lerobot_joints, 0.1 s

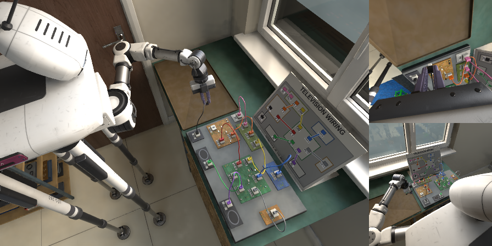R joints -79 94 84 122 -109 -78 55, 636 47 135, 4 -33 -94, 99 -13 9, 14. Torso joints 594. Base. Camera 377 -591 1006, 11 54 -83, 93 -36 -11
{"j1.pos": -78.6, "j2.pos": 94.4, "j3.pos": 84.2, "j4.pos": 122.3, "j5.pos": -109.2, "j6.pos": -77.8, "j7.pos": 55.5, "grip.pos": 13, "t1.pos": 594.5, "forward.pos": 0.0, "left.pos": 0.0, "turn_left.pos": 0.0}

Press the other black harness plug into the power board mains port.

{"j1.pos": -78.6, "j2.pos": 89.8, "j3.pos": 84.1, "j4.pos": 122.2, "j5.pos": -113.0, "j6.pos": -74.8, "j7.pos": 54.0, "grip.pos": 0, "t1.pos": 593.1, "forward.pos": 0.0, "left.pos": 0.0, "turn_left.pos": 0.0}
